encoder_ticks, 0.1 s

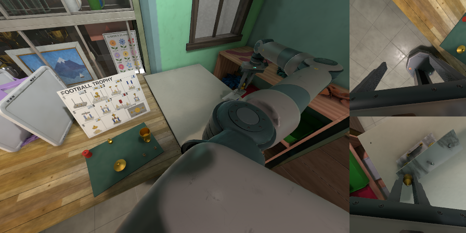R joints 93 116 -96 64 -90 86 -169, 100 -924 214, 0 0 -100, 89 47 0, 26. L joints 108 72 -83 130 -70 104 -97, 410 364 396, 0 0 -100, 37 -93 0, 128. Torso joints 851. Base. Head -55 50. Camera 96 -66 713, 37 -53 -76, -82 -57 0
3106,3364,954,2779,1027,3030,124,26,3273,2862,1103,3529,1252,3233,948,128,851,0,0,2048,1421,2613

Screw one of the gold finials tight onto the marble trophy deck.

3108,3364,950,2780,1027,3027,125,0,3273,2862,1103,3529,1252,3233,949,128,851,0,0,2048,1422,2613
